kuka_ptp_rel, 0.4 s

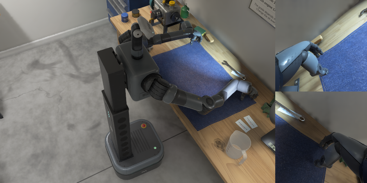R joints 53 38 -56 56 50 -44 29, 760 -270 36, -1 1 -100, 100 5 -1, 55, tips 17 11 124, 27 82 125, 6 82 125, -16 83 121. L joints 36 31 -17 61 29 -55 14, 725 361 35, 0 1 -100, -100 -5 0, 55, tips 17 -11 124, 27 -82 125, 6 -83 125, -16 -83 121. Torso joints 673. Base. Camera -366 -997 1577, 23 56 -80, 92 -40 -2

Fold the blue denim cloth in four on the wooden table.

R: PTP_REL {A1 -0.09, A2 0.21, A3 0.05, A4 0.25, A5 0.01, A6 0.02, A7 0.02}
R: GRIP(54.9)
L: PTP_REL {A1 0.01, A2 -0.09, A3 -0.05, A4 0.00, A5 -0.16, A6 0.07, A7 0.12}
L: GRIP(55.3)
